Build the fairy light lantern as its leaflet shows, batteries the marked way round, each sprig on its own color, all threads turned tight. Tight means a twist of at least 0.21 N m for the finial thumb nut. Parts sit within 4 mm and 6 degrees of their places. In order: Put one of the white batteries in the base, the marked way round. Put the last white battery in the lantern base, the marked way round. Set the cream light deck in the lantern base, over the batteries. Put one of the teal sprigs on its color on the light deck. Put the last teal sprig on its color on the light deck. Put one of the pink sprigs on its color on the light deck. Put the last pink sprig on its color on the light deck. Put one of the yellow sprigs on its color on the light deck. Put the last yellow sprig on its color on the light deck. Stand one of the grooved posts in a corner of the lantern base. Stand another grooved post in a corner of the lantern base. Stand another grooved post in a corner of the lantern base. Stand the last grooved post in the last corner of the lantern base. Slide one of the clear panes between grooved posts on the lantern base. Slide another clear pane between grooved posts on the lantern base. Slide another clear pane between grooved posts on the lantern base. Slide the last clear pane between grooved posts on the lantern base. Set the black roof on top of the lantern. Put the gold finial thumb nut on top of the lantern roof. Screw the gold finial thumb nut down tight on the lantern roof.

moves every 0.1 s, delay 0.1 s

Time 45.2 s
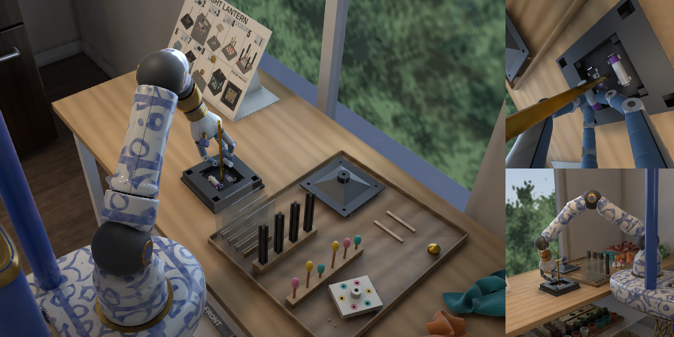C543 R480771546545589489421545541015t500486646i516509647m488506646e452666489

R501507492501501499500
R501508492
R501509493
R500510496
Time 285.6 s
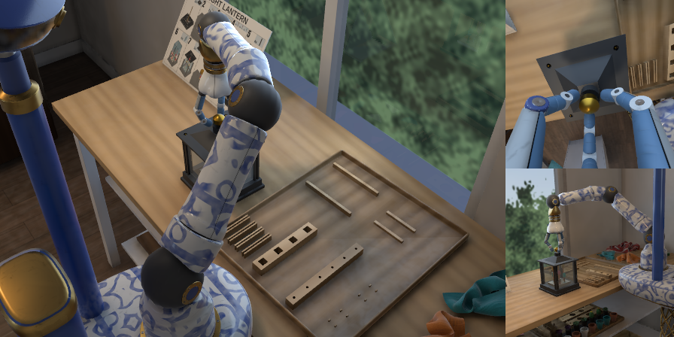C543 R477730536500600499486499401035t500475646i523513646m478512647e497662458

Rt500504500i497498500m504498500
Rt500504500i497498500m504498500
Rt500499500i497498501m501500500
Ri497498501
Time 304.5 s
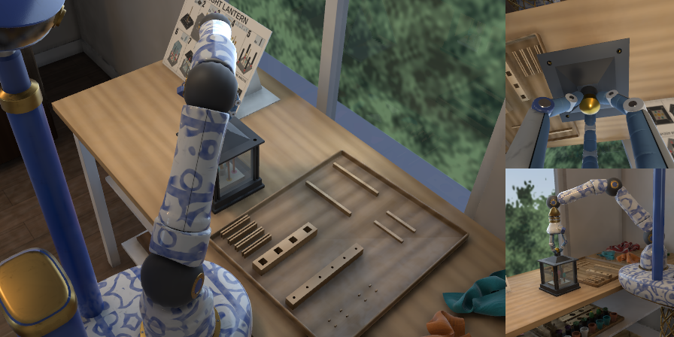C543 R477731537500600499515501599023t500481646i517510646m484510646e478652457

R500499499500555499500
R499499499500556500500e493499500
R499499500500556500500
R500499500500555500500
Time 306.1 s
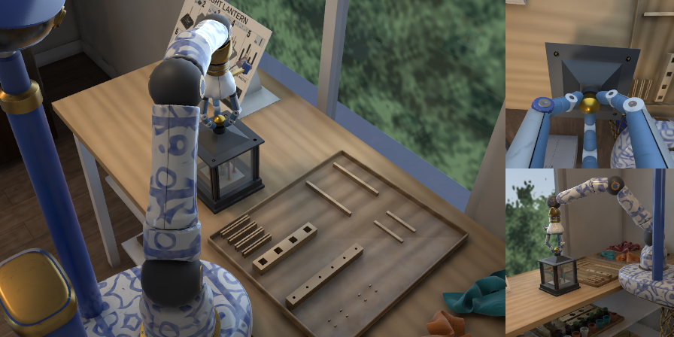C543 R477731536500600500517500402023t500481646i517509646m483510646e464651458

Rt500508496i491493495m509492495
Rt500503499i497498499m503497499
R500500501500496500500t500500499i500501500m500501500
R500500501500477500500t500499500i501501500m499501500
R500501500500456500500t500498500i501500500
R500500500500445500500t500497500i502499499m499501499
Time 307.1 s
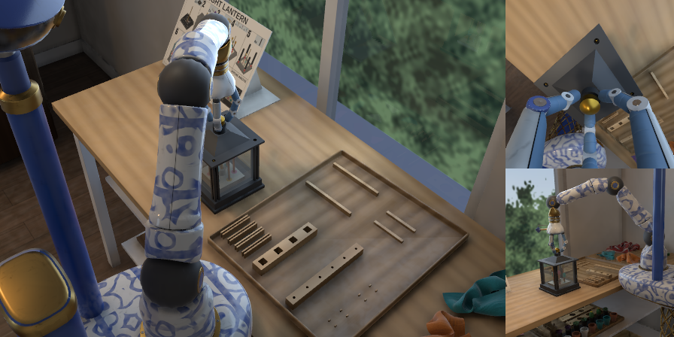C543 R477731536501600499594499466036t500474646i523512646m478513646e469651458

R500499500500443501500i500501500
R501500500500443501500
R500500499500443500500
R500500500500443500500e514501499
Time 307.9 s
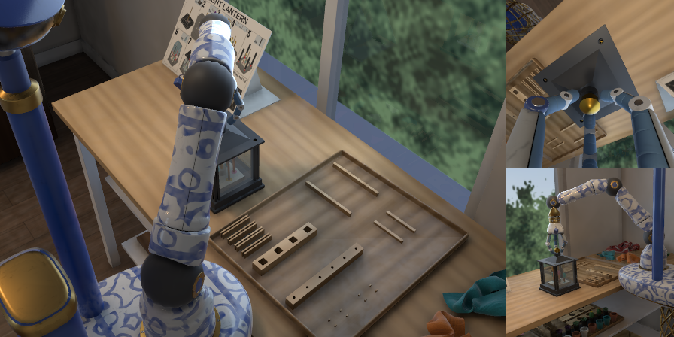C543 R477731537500600499535500594038t500473646i523513646m476514646e477652457

R500500500501443500500
R500500499500443500500
R500500500500443500500
R500499500500443500500
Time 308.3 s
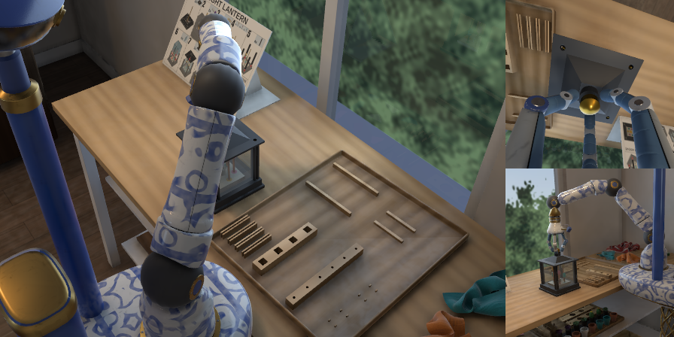C543 R477731536500600500454500589038t500473646i523513646m476514646e482653457

R500499500500443500500
R500500500500443500500
R500500500500444500500
R500500499500444501500
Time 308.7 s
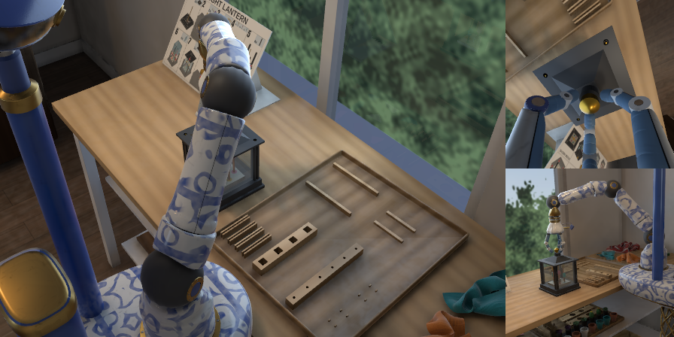C543 R477731537501600500403501525038t500473646i523513646m476514646e487655457

R500499499500447501500
R500500500500466500500
R500500500500487500500
hold
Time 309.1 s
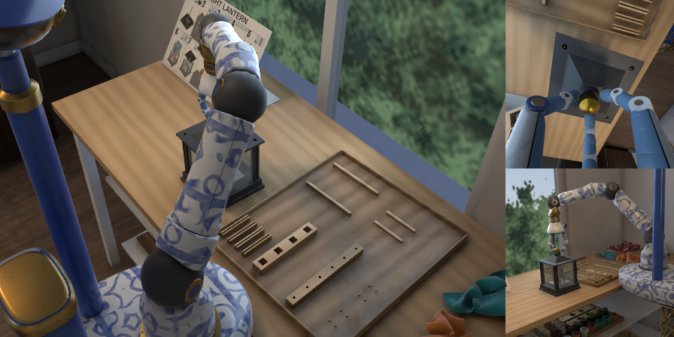C543 R477731537500600499410500456038t500473646i523513646m476514646e491657458

Rt500502500i498499500m502499500
Rt500505500i496498500m504498500
hold
Rt500505500i496497500m504498500
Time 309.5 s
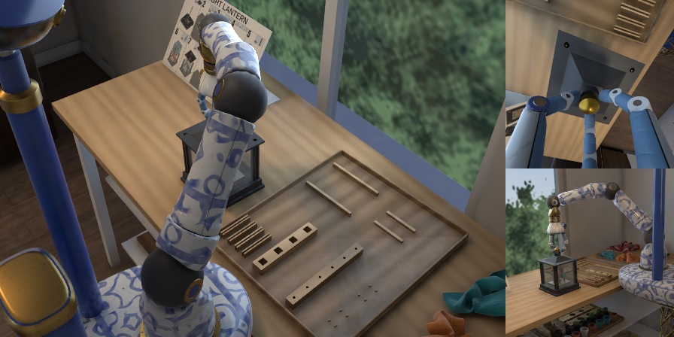C543 R477731536500600499410500456033t500476646i521512646m479512646e491657458

Rt500505500i496497500m504498500
Rt500502500i496497500m504498500
Rt500499500i500499500m504498500
Rt500504498i495497498m504497498
Rt500511495i488493493m511493494
Rt500513495i486492493m512493493
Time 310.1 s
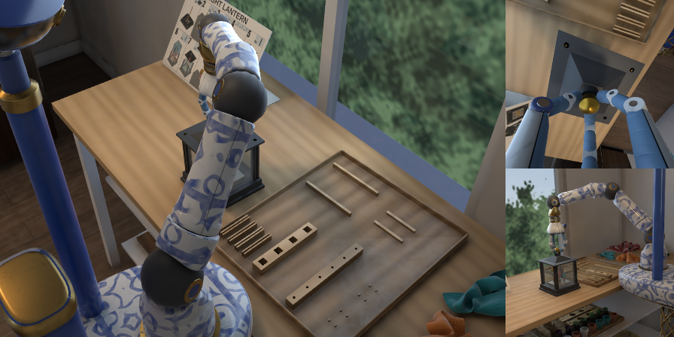C543 R477731536500600499410500456024t500479646i518510646m483510646e491657458

R500499500501503500500
R500499500500519500500i487493494m512493494e498499499
R500499500500536500500
R500499500500545499500i486493493m512491493
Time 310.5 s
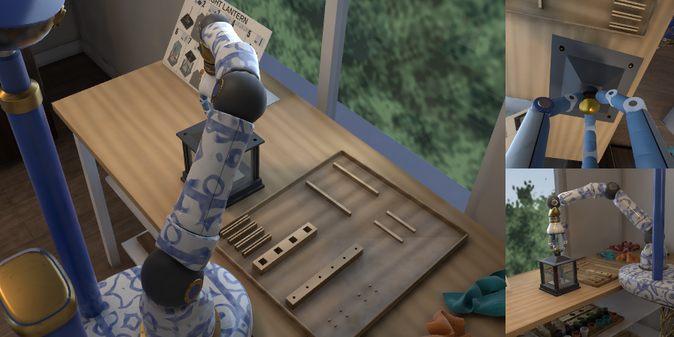C543 R477731536500600499404500473023t500481646i517509646m483511646e491657457

R500499500500547499500t500512494i483492491m514490492
R500499500500548500500t500514494i482491490m516489491
R500499500500548500500t500515493i481491490m517488490
R500499500500547500500t500514493
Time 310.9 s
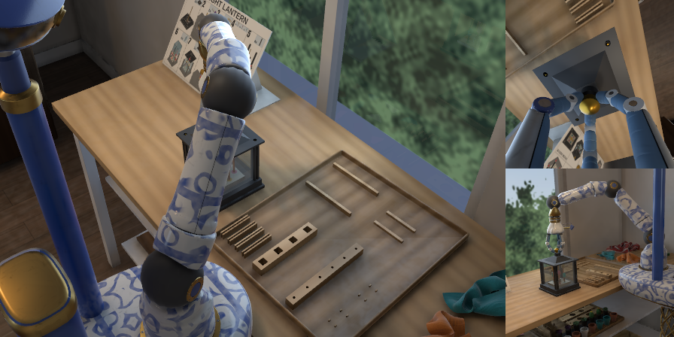C543 R477731536500600500408500540023t500481646i517509646m483511646e486655457

R500499501500547500500
R500499500500548500500
R500499500500544500500
R500499500500528500500
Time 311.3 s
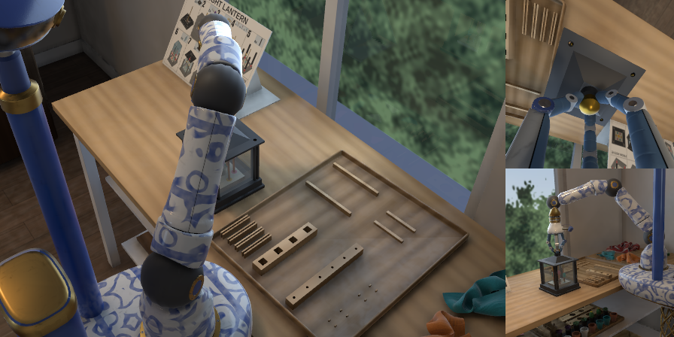C543 R477731536500600500455500589023t500481646i517509646m483510646e482653457

R501499500500511500500
Rt500512495i484493492m514490492
Rt500510496i487495494m511491494
R500499500500502500500t500512495i484493492m514490492
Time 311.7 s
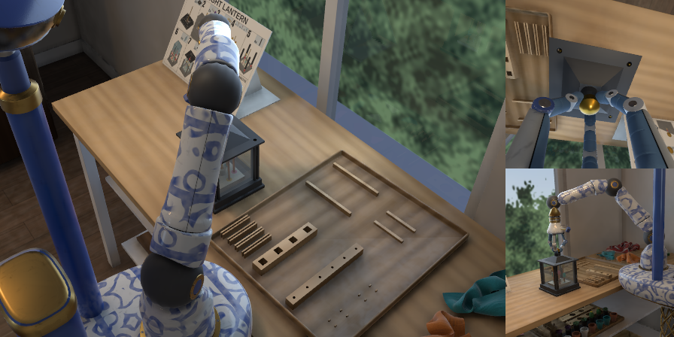C543 R477731536500600500471500596023t500481646i517509646m483510646e480652457

R500499500500515500500t500514493i482492490m516489490
R501499500500529500500t500512494i484493492m514490492
R501499500500537500500t500510496i487495494m511491494
R501499500500538500500t500511495i485494493m513490493
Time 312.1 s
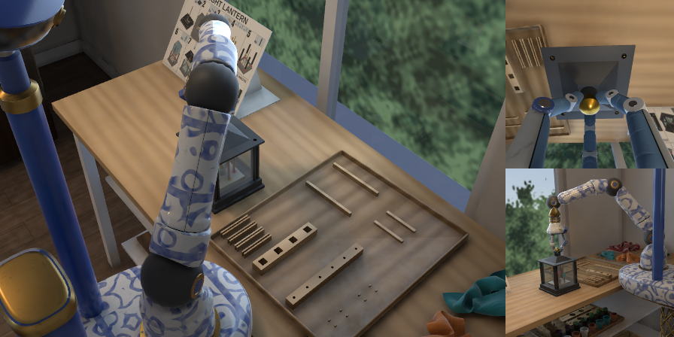C543 R477731537500600500498500600023t500481646i517509646m483510646e479652457

R501499500500538500500t500513494i483493491m515489491
R500499500499536500500t500515493i481491490m517488490
R500499500500523500500
R501499499500509500500
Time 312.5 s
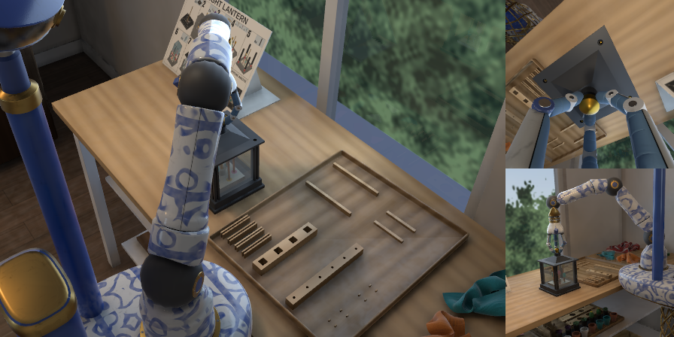C543 R477731537500600499549501587023t500481646i517509646m483510646e476652457

Rt500513494i483494492m515490492
Rt500515493i481493490m516488490
R500499499500503500500
R500500499500521500500
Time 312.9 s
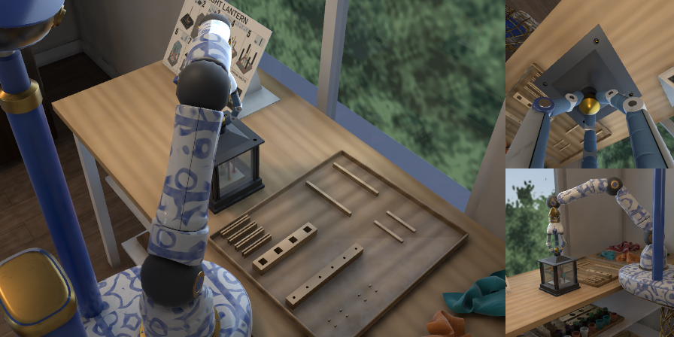C543 R477731537500600500552500586023t500481646i517509646m483510646e475651457

R500500500500541500500t500514493i480493490m516487490e496500500
R500499500499552500500
R500499500499551500500
R500499499500533499500
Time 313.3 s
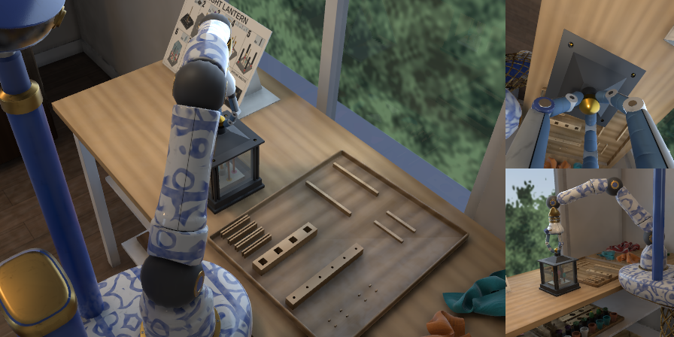C543 R477731537500600499590500543023t500481646i517509646m484511646e474651458

R500499499t500512495i482496492m512487492
R500499499500502500500t500513494i480495490m512484491
Rt500514493i479494489m513483490
R500499500500503500500m512482490
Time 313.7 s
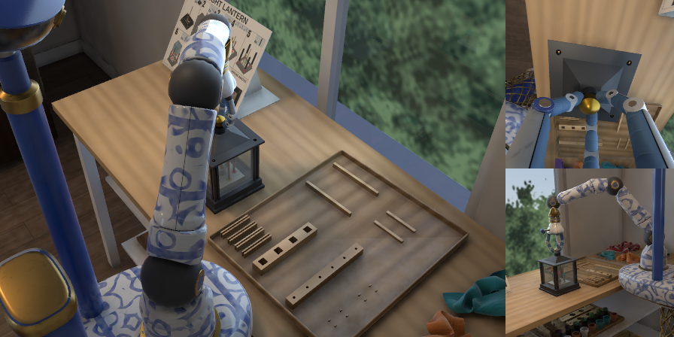C543 R477731537500600500597500525023t500481646i517509646m485513646e472651458

R500499500500518500500
R500499500500534500500
R499499500500541500500
R499499499500540500500i481494491m511481491
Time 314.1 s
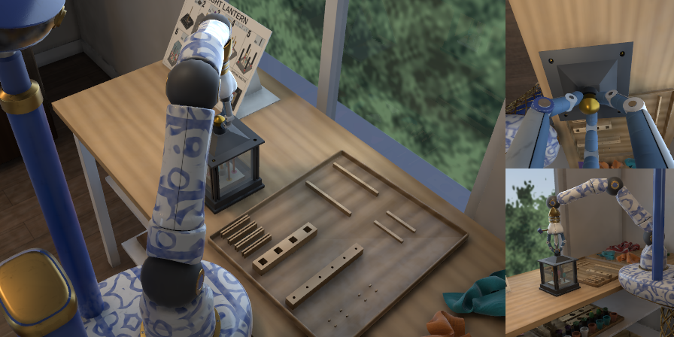C543 R478731537500600500600500494022t500480646i516509646m486513645e471651458

R499499500500526500500
Ri480496491m508478491
R500499500
R500499500500501499500t501515493i479497490m507476490
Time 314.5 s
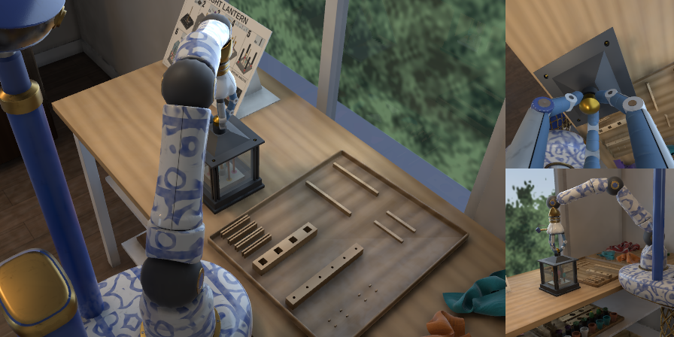C543 R477731537500600500594500465023t500480646i517508646m487514645e469651458

hold
R499499500500501500500
Rt501512495i484498494m509484493
Rt500504498i495499498m503495498
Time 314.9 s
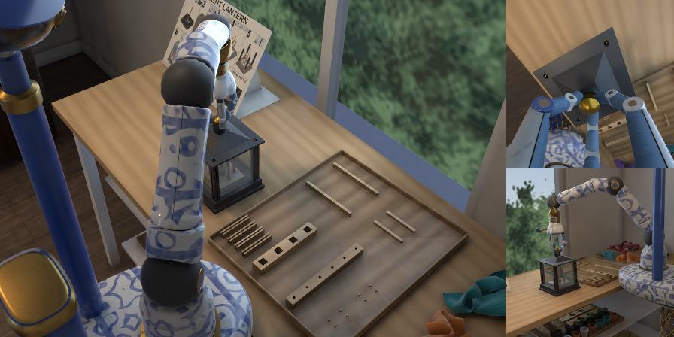C543 R478731536500600500594500465023t500480646i517508646m487514645e469651458

Rt500499500i501500500m499500500
Rt500498500i501500500m498500500
R500500500t500498500i501501500m498500500
Rt500498500i501501500m498500500
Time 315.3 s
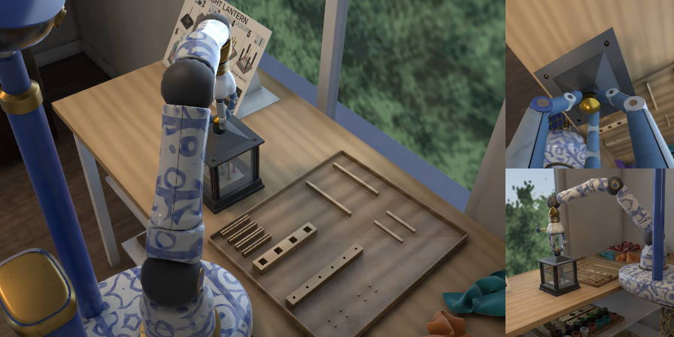C543 R477731537500600500593500464028t500478647i519509646m485516646e469651458

Rt500495500i505504500m494501500
Rt500493500i506505500m490501500
Rm491500500
Ri503503500m494499501
R500499500
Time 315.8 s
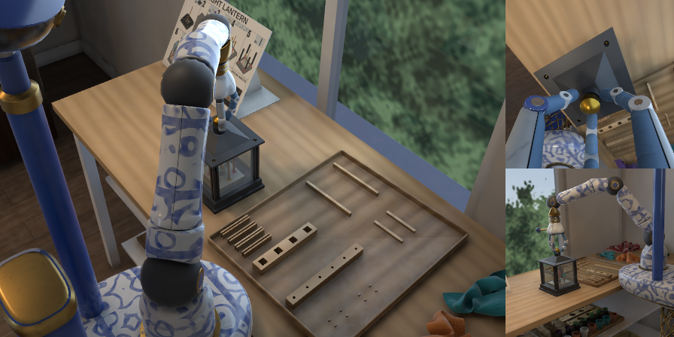C543 R477731537500600500593500464042t500471647i525513646m476516646e469651458

R500495500
R500489499t500497500i503502500m497500500
R499481493t500491500i507505500m493503500
R498476485t500487500i511507500m489506500
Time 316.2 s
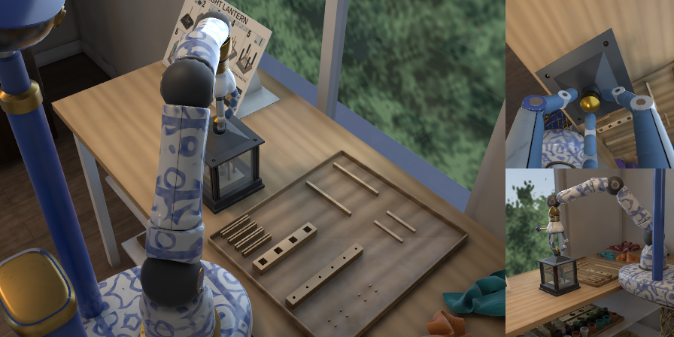C543 R477729536500600500593500464044t500470647i526514646m474516647e469650457

R497477472
R496481462
R495485460
R496487464
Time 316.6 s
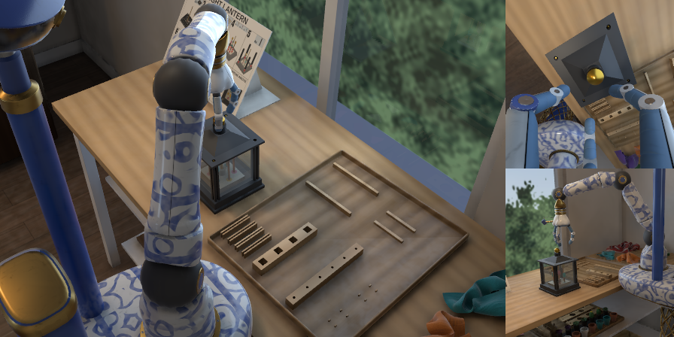C543 R476720526500600500593500464068t500457647i536521647m464521647e467643446

R497491475
R498495484
R499498493
hold
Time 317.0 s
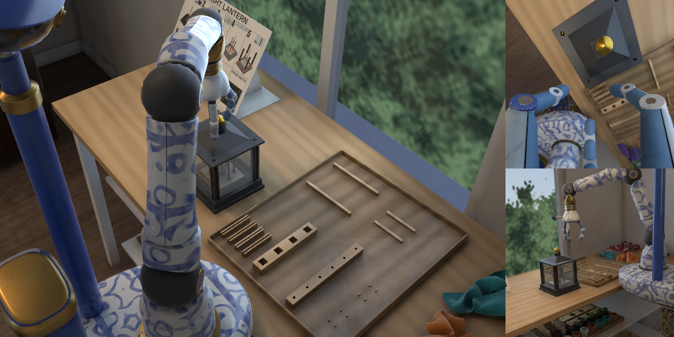C543 R474716515500600500593500464069t500457647i537521646m463521647e465638435

hold
hold
hold
hold
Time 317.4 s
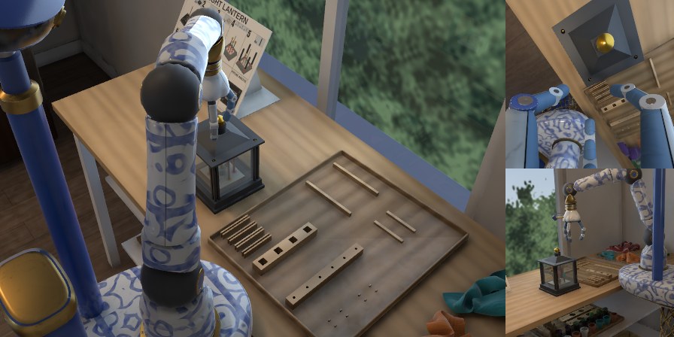C543 R474716514500600500593500464069t500457647i537521646m463521647e465638435

hold
hold
hold
hold
